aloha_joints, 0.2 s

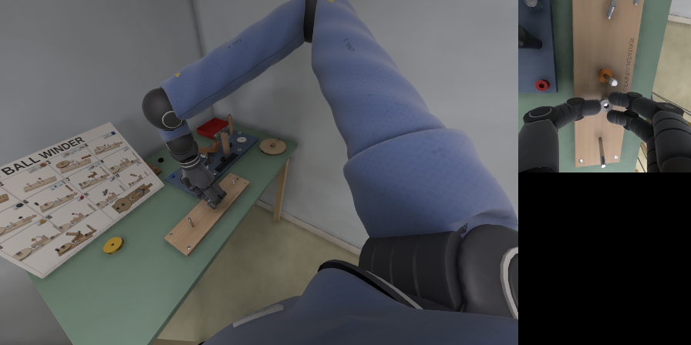R joints 114 22 -113 125 -71 18 -23, 550 -51 48, -12 -9 -99, -83 -54 15, 9, tips 0 -17 158, 15 14 160, -15 14 160. Torso joints 588. Base. Camera 129 -41 577, 63 -32 -70, -45 -89 0
[1.984, 0.389, -1.972, 2.186, -1.239, 0.307, -0.406, 0.06, 0.000, -0.017, 0.158, 0.015, 0.014, 0.160, -0.015, 0.014, 0.160, 0.588, 0.000, 0.000, 0.000]

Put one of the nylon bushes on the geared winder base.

[1.982, 0.384, -1.986, 2.187, -1.226, 0.297, -0.403, 0.00, 0.000, -0.013, 0.157, 0.015, 0.011, 0.158, -0.015, 0.011, 0.158, 0.588, 0.000, 0.000, 0.000]
